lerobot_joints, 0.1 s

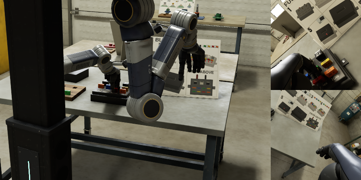R joints 95 14 -60 136 32 -106 -13, 334 -308 263, 0 0 -100, 100 0 0, 96, tips 15 -12 123, 21 106 124, 4 106 125, -13 107 122, -28 104 102. L joints -10 11 -13 84 -24 -59 39, 531 97 70, 12 3 -99, -98 -16 -12, 11, tips 16 -33 124, 23 -59 126, 7 -57 125, -10 -43 56, -22 -42 51. Torso joints 747. Base. Camera -966 -728 680, 85 41 -34, 44 -90 3
{"right_j1.pos": 95.2, "right_j2.pos": 13.8, "right_j3.pos": -60.2, "right_j4.pos": 136.5, "right_j5.pos": 32.0, "right_j6.pos": -106.2, "right_j7.pos": -12.7, "right_grip.pos": 100, "right_thumb_x.pos": 14.9, "right_thumb_y.pos": -12.0, "right_thumb_z.pos": 123.1, "right_index_x.pos": 21.1, "right_index_y.pos": 105.6, "right_index_z.pos": 124.2, "right_middle_x.pos": 3.9, "right_middle_y.pos": 106.3, "right_middle_z.pos": 125.3, "right_ring_x.pos": -12.6, "right_ring_y.pos": 106.7, "right_ring_z.pos": 121.6, "right_little_x.pos": -28.2, "right_little_y.pos": 104.3, "right_little_z.pos": 102.2, "left_j1.pos": -10.3, "left_j2.pos": 11.3, "left_j3.pos": -13.2, "left_j4.pos": 83.5, "left_j5.pos": -24.1, "left_j6.pos": -58.7, "left_j7.pos": 39.1, "left_grip.pos": 11, "left_thumb_x.pos": 15.6, "left_thumb_y.pos": -32.6, "left_thumb_z.pos": 123.5, "left_index_x.pos": 22.8, "left_index_y.pos": -59.3, "left_index_z.pos": 125.6, "left_middle_x.pos": 7.1, "left_middle_y.pos": -57.2, "left_middle_z.pos": 124.6, "left_ring_x.pos": -10.3, "left_ring_y.pos": -42.7, "left_ring_z.pos": 56.1, "left_little_x.pos": -22.4, "left_little_y.pos": -42.1, "left_little_z.pos": 51.3, "t1.pos": 746.6, "forward.pos": 0.0, "left.pos": 0.0, "turn_left.pos": 0.0}

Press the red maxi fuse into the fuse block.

{"right_j1.pos": 95.3, "right_j2.pos": 13.7, "right_j3.pos": -60.2, "right_j4.pos": 136.6, "right_j5.pos": 32.1, "right_j6.pos": -106.3, "right_j7.pos": -12.8, "right_grip.pos": 100, "right_thumb_x.pos": 14.9, "right_thumb_y.pos": -12.0, "right_thumb_z.pos": 123.1, "right_index_x.pos": 21.1, "right_index_y.pos": 105.6, "right_index_z.pos": 124.3, "right_middle_x.pos": 3.9, "right_middle_y.pos": 106.3, "right_middle_z.pos": 125.3, "right_ring_x.pos": -12.6, "right_ring_y.pos": 106.7, "right_ring_z.pos": 121.6, "right_little_x.pos": -28.2, "right_little_y.pos": 104.3, "right_little_z.pos": 102.2, "left_j1.pos": -9.7, "left_j2.pos": 11.5, "left_j3.pos": -12.8, "left_j4.pos": 87.3, "left_j5.pos": -22.5, "left_j6.pos": -61.9, "left_j7.pos": 36.1, "left_grip.pos": 20, "left_thumb_x.pos": 15.6, "left_thumb_y.pos": -29.7, "left_thumb_z.pos": 124.0, "left_index_x.pos": 23.3, "left_index_y.pos": -63.8, "left_index_z.pos": 125.5, "left_middle_x.pos": 7.1, "left_middle_y.pos": -66.0, "left_middle_z.pos": 125.5, "left_ring_x.pos": -10.3, "left_ring_y.pos": -41.7, "left_ring_z.pos": 59.1, "left_little_x.pos": -21.9, "left_little_y.pos": -40.6, "left_little_z.pos": 53.3, "t1.pos": 746.6, "forward.pos": 0.0, "left.pos": 0.0, "turn_left.pos": 0.0}
